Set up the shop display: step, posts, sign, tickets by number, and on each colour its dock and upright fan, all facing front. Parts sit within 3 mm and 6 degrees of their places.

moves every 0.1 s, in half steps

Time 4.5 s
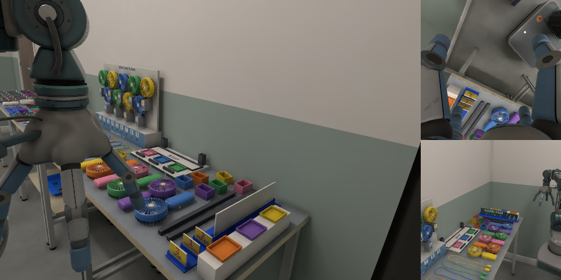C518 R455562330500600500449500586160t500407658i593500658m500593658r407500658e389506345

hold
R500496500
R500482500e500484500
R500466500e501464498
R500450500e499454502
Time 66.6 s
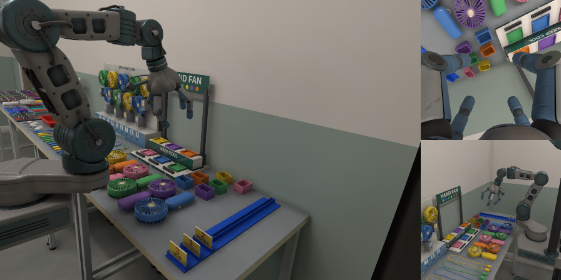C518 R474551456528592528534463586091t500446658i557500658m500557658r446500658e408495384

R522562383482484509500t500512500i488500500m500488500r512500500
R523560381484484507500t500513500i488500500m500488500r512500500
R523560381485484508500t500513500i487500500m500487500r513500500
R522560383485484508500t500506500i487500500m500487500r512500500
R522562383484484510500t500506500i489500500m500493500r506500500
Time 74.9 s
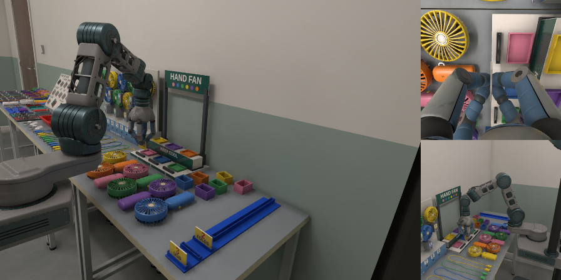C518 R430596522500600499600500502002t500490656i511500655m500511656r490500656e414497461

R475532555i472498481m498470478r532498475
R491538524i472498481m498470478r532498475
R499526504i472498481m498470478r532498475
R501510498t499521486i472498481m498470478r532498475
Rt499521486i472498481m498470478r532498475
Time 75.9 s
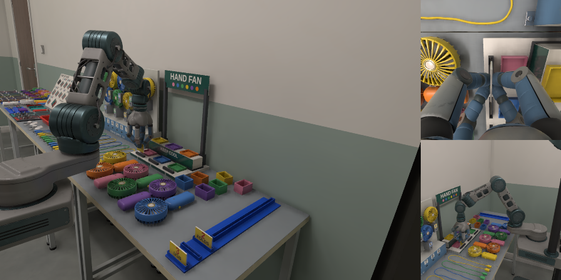C518 R426603529500600500600500501002t500490656i511500655m500511656r490500656e413501469

R501518498505496504500t499521486i473498481m498470478r532498475
R501520498i473498481m498470478r532498474
R500516500i473498481m498470478r532498474
R499514502i473498481m498471478r532498474
R500514500t499521486i473498482m498471479r532498475
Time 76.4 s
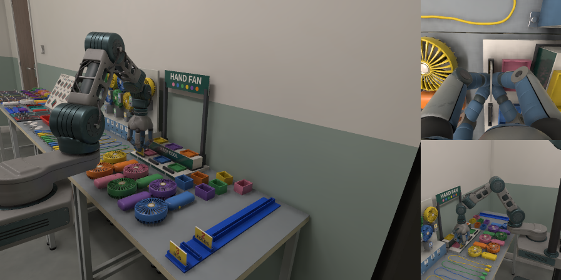C518 R427608529498600502600502503002t500490656i511500655m500511656r490500656e414502470

R500510500t499521486i473498482m498471479r532498475
Rt499521486i473497482m498471479r532498475
Rt499521486i473497482m498471479r532498475
Rt499521486i473497482m498471479r532498475
Rt499516490i479498487m498477485r526498482
Rt500506497i493499496m499492496r509499495
Rt500499500i501500500m500501500r499500500
Rt500497500i503500500m500503500r497500500
Rt500495500i505500500m500505500r495500500
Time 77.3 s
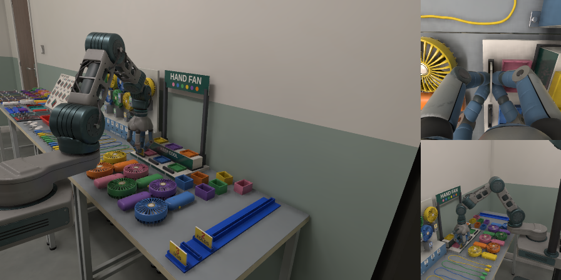C518 R427608529498600502600502503008t500487656i514500656m500514656r486500657e415502470

Rt500491500i508500501m500508500r492500500
Rt500491501i510500502m500509501r491500501
Rt500495501i504500501m500505501r495500501
R501494498m500501501
R501468498i499500500e505492481
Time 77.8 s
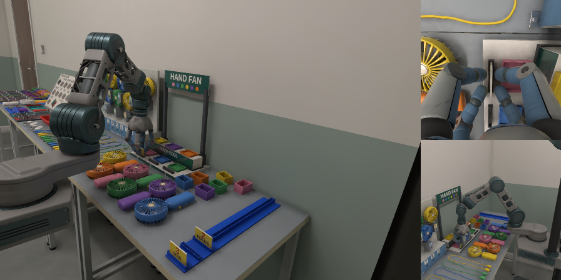C518 R427608529498600502600502503024t500478657i522500657m500522657r478500657e414502470

R502444494
R518438469
R533448439
R549470410
R559490393
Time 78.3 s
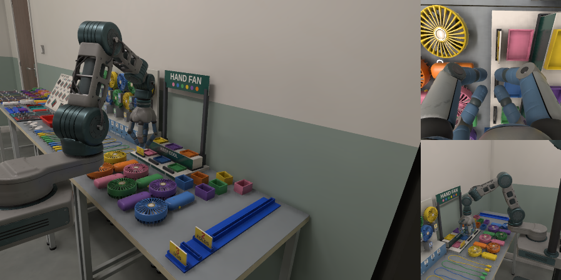C518 R435595515498600502600502503024t500478657i522500657m500521658r478500657e417495455

R564500386
R564500386
R562500385
R562500385
R562500385
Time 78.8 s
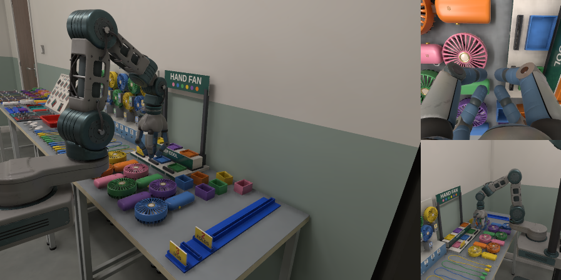C518 R451595484498600503600502503024t500478657i522500657m500521658r478500657e421491433

R564500386
R564500386
R564500386496500499500
R561500387
R561500387498502499500
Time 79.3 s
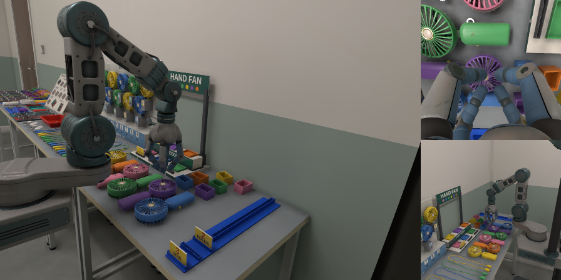C518 R468595453498600501600501503024t500478657i522500657m500521658r478500657e423490415

R562500385
R564500386498500499500
R564500386
R564500386e527502455
R562500385e532502456
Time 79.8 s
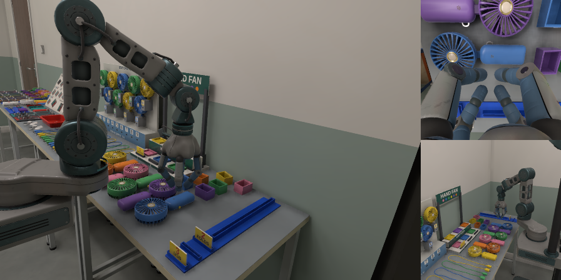C518 R485596423499600501600501503024t500478657i522500657m500521658r478500657e428491403

R562500385498500499500e535502459
R562500388
R562500388
R559504395498502499500
R550510409
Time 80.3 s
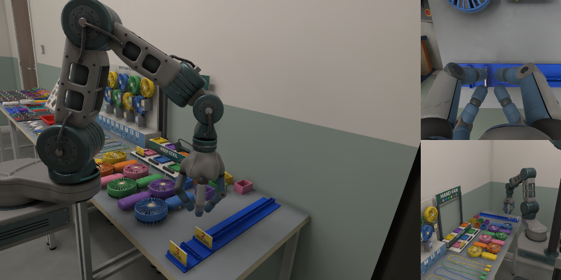C518 R501596393499600501600501502024t500478657i522500657m500521658r478500657e439492392

R532526443
R515538473
R505528494
hold
R499500502500500497500
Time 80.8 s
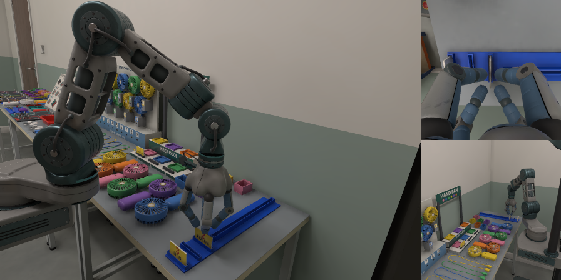C518 R504602387499600500600501502024t500478657i522500657m500521658r478500657e446495389

hold
hold
R498520499
R498540499
R500544497
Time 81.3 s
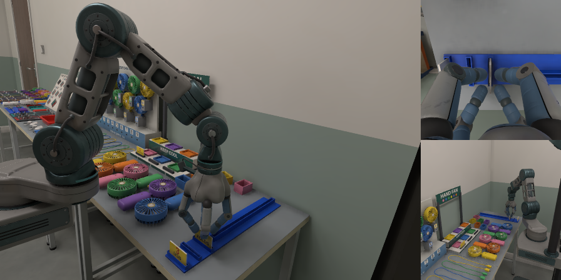C518 R504607387500600500600500502024t500478657i522500657m500521658r478500657e448495389

R500534500
R500520500
hold
R500500500
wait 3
Rt500504500i496500500m500495500r505500500
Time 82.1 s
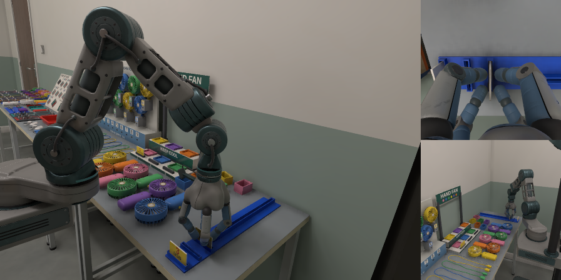C518 R504611387500600500600500502024t500478657i522500657m500521658r478500657e451497389

hold
Rt500505500i496500500m500495500r505500500
Rt500505500i496500500m500495500r505500500
Rt500505500i496500500m500495500r505500500
Rt500505500i496500500m500495500r505500500
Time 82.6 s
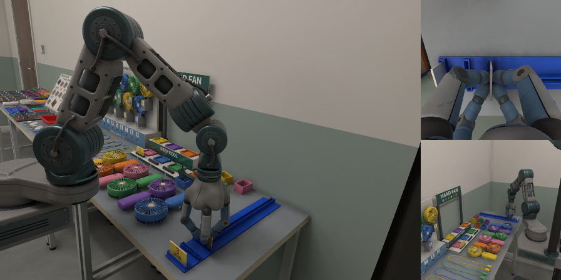C518 R504611387500600500600500502010t500486657i516500657m500514658r485500658e451497389

Rt500505500i495500500m500499500r501500500
Rt500504498i494500497m500493496r507500496
Rt500512492i481500488m500479487r521500487
Rt500520486i470500478m500467477r532500478
Rt500522485i468500476m500465474r534500475
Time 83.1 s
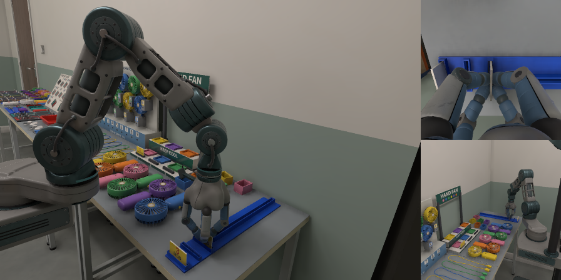C518 R504611387500600500600500502003t500489656i512500656m500511657r489500656e451497389

Rt500521486i469500477m500466475
R499484502r532500476
R498456506m500467475
R486446530
R466460568499500502500
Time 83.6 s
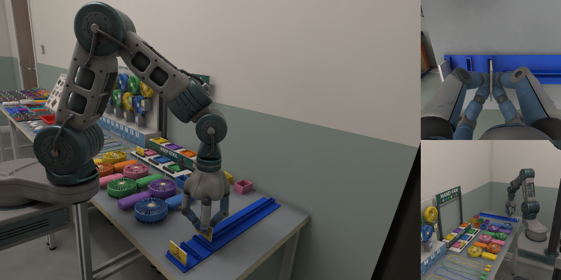C518 R503604390501600500600499502002t500490656i511500656m500511657r489500656e445494390

R451478602
R447486617
R445490616
R445492616e465494539
R444492617
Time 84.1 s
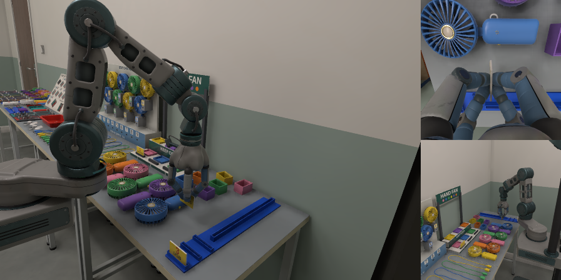C518 R489600419500600499600500502002t500490656i511500656m500511657r489500656e434491402

R444492617
R445492618
R444492617
R445492616
R445492616
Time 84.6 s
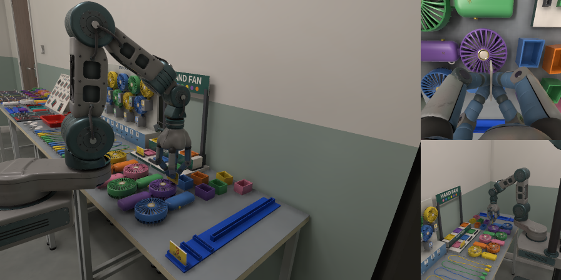C518 R474597450500600500600500502002t500490656i511500656m500511657r489500656e427491415

R447494617
R445494618
R444496617
R444498617
R445498616500502500500
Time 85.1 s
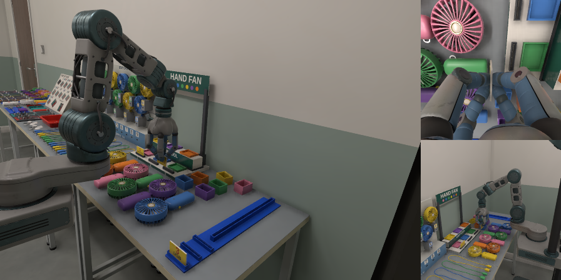C518 R459596482500600499600500502002t500490656i511500656m500511657r489500656e425492433

R445498616
R449504611
R453514599
R465526573
R482538537
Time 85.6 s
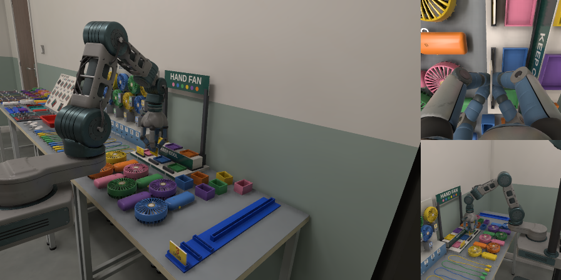C518 R446599509500600499600500501002t500490656i511500656m500511657r489500656e422496453

R497534510
R502518501
R501504498
hold
hold
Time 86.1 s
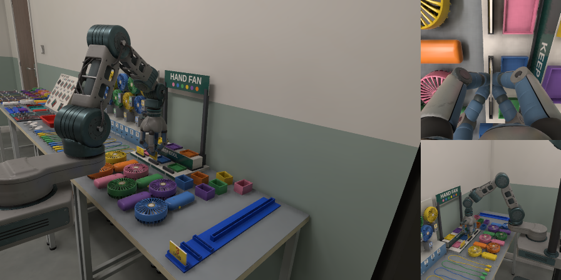C518 R446603510500600499600500501002t500490656i511500656m500511657r489500656e423497456

hold
R500508500501498496500
R498516499501496490500
R498518499
R500516500
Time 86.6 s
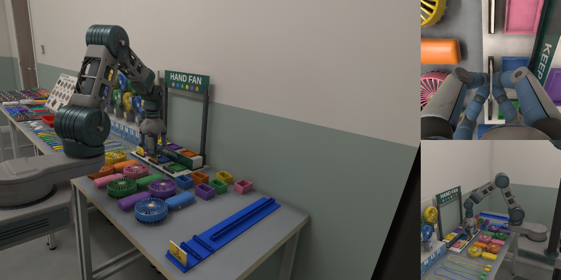C518 R446606510504600500600496503002t500490656i511500656m500511657r489500656e422497457

R503514500
R500514500
Rm499466475
hold
hold
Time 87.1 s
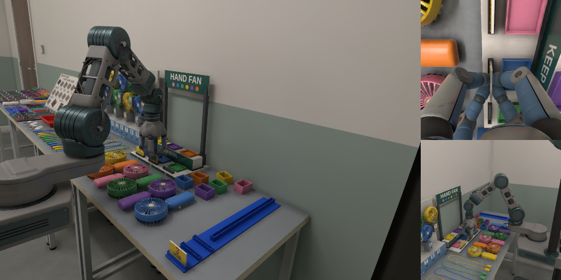C518 R446608510504600500600496503004t500489656i513500656m500512657r488500657e422498458

Rt500511494i484500490m499482489r518500489
Rt500501500i501500500m500501500r501500500
Rt500498500i502500500m500502500r498500500
Rt500496500i504500500m500504500r496500500
Rt500492500i507500500m500508500r492500500
Rt500491501i509500501m500509500r491500500
Ri506500501m500506500
Rt500498500i502500500m500502500r497500500
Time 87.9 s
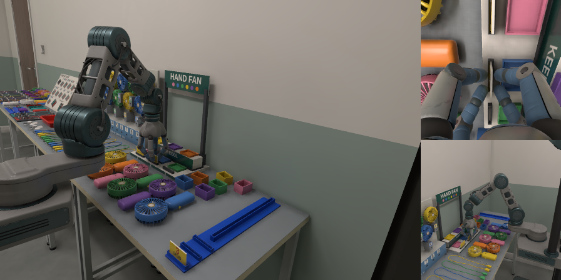C518 R446609510504600500600496503024t500479657i522500657m500522657r479500657e422498459

R500484500i500500501
R500456500i499500500
R506438484e497482453
R516440453
R527458418
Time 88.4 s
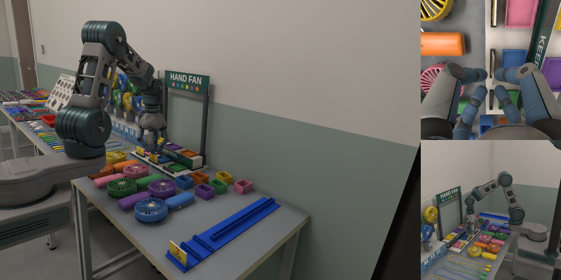C518 R447598506504600500600496503024t500479657i521500657m500522657r478500657e421494449

R533482395
R538496380499500502500
R540500377
R540500377499500502500
R537500377499500502500
